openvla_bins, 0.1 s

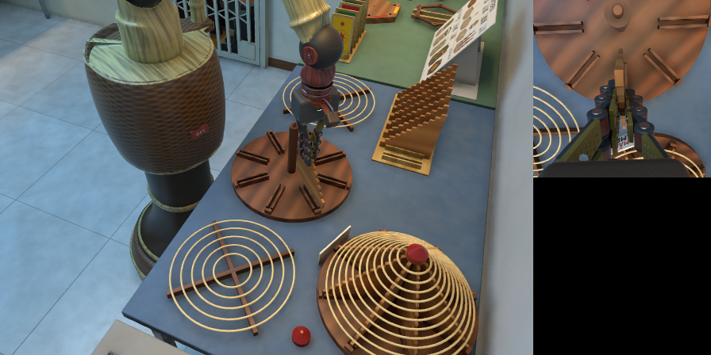R 101 -56 960, 0 68 73, 93 -27 25, 5. Base. Camera 825, 0 -68 -73

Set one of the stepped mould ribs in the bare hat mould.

128 128 128 128 128 128 1 128 128 128
